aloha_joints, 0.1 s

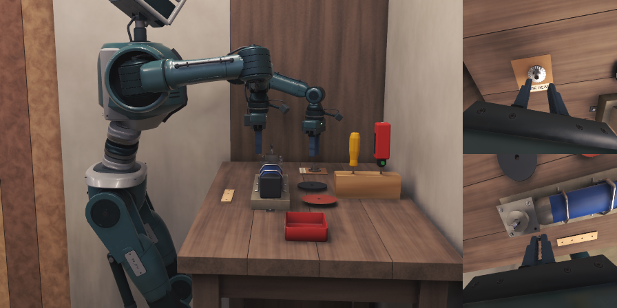R joints 98 10 -104 99 -84 76 -86, 389 30 130, 0 0 -100, -10 -99 0, 8. L joints 91 28 -113 52 105 -73 -7, 609 267 75, 0 0 -100, -47 -88 1, 32. Torso joints 433. Base. Camera 261 -1748 448, 2 98 -18, 100 -2 0
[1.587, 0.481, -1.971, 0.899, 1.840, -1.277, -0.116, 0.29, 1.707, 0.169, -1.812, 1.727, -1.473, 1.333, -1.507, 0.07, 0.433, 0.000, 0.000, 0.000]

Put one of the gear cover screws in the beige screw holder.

[1.580, 0.478, -1.971, 0.894, 1.839, -1.271, -0.118, 0.29, 1.734, 0.241, -1.821, 1.923, -1.493, 1.318, -1.384, 0.05, 0.437, 0.000, 0.000, 0.000]
